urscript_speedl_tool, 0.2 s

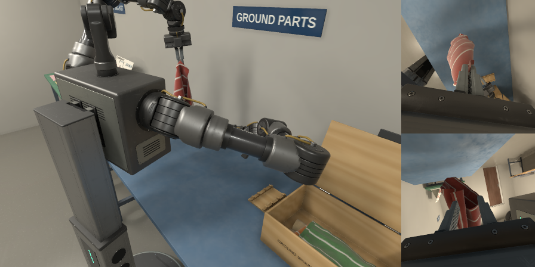R 58 548 923, -78 37 50, -54 0 -84, 38. L -92 262 1100, 8 100 6, 99 -8 11, 3. Base. Camera 803, -1 49 87, 100 1 0

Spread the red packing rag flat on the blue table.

speedl(in_tool([0.000, 0.000, 0.000, 0.00, 0.00, 0.00]), a=5) # right
rq_move(168) # right
speedl(in_tool([-0.002, 0.004, 0.002, -0.02, 0.04, 0.40]), a=5) # left
rq_move(255) # left
set_base([0.000, 0.000, 0.00])
